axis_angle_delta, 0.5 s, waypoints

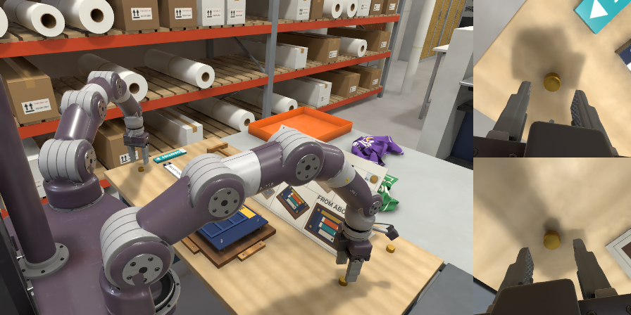R 559 -322 54, -1 0 -100, 56 83 0, 50. L 399 583 54, 1 0 -100, 57 -82 1, 50. Base. Camera -77 -593 714, 58 67 -47, 76 -65 2

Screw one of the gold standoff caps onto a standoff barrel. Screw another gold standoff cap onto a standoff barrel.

right position: 0.1 -0.1 -3.6; rotation: -0.05 -1.00 0.01 0.2
left position: -0.1 0.0 -3.7; rotation: 0.21 -0.20 -0.96 0.8
base: -0.1 -0.1 0.0
